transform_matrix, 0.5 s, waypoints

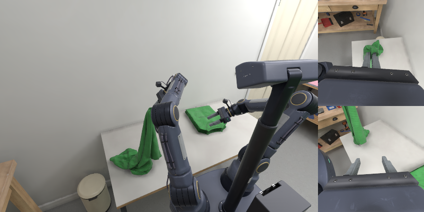R 403 -209 331, 39 72 -58, 87 -48 0, 66. L 477 170 481, 13 66 -74, 98 -19 0, 5. Base. Camera -245 450 1016, 77 -34 -55, -41 -91 -1
right matrix: 0.282 0.875 0.394 0.403 0.502 -0.485 0.716 -0.209 0.818 -0.004 -0.576 0.331; gripper: 0.066
left matrix: 0.141 0.981 0.130 0.477 0.723 -0.192 0.663 0.170 0.676 0.001 -0.737 0.481; gripper: 0.005
base: 0.000 0.000 0.000

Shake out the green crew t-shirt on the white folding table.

right matrix: 0.280 0.874 0.396 0.403 0.502 -0.485 0.716 -0.209 0.819 -0.002 -0.574 0.331
left matrix: 0.111 0.991 0.078 0.447 0.814 -0.136 0.564 0.107 0.570 0.001 -0.822 0.437; gripper: 0.000
base: -0.001 0.001 0.001
